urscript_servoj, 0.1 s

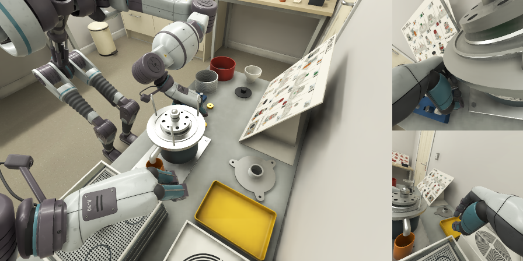R joints -39 115 70 83 153 -41 -52, 857 -357 180, 15 46 -87, 69 58 43, 15, tips 21 40 153, 30 76 154, 6 75 154. L joints 116 24 -92 112 41 -106 111, 717 -27 5, 8 4 -100, -89 -45 -9, 11, tips 24 -36 134, 26 -80 136, 9 -54 93. Torso joints 287. Base. Camera 978 -442 540, -31 55 -77, 86 50 1
servoj([-0.6848, 2.0095, 1.2138, 1.4438, 2.6700, -0.7087, -0.9022]) # right
rq_move(223) # right
set_thumb([0.021, 0.040, 0.153]) # right
set_index([0.030, 0.076, 0.154]) # right
set_middle([0.006, 0.075, 0.154]) # right
servoj([2.0243, 0.4128, -1.5992, 1.9605, 0.7104, -1.8483, 1.9376]) # left
rq_move(232) # left
set_thumb([0.024, -0.036, 0.134]) # left
set_index([0.026, -0.080, 0.136]) # left
set_middle([0.009, -0.054, 0.093]) # left
set_torso([0.287])
set_base([0.000, 0.000, 0.0000])

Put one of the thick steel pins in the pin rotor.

servoj([-0.6801, 2.0089, 1.2136, 1.4446, 2.6683, -0.7103, -0.8988]) # right
set_thumb([0.022, 0.040, 0.153]) # right
set_middle([0.006, 0.076, 0.154]) # right
servoj([2.0334, 0.4125, -1.6099, 1.9608, 0.7155, -1.8421, 1.9452]) # left
set_middle([0.009, -0.054, 0.092]) # left
set_torso([0.285])
